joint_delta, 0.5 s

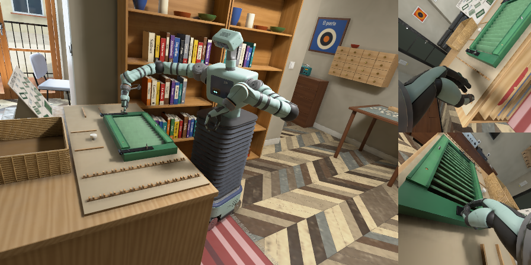R joints 64 76 -60 78 127 -56 -24, 581 -355 66, 0 0 -100, 71 70 0, 0, tips 27 66 79, 24 88 104, 5 34 54. L joints 54 79 -25 105 105 -83 35, 538 326 191, 0 0 -100, -91 42 0, 12, tips 12 -27 104, 20 -51 105, 6 -52 105. Torso joints 190. Base. Camera 1319 934 600, -69 -60 -40, -70 71 13

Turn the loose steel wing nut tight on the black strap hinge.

R520463498393552454436500t500500501i501505498m500500500 L500499499501498500502499t500500500i500500500m500500500 B500500500
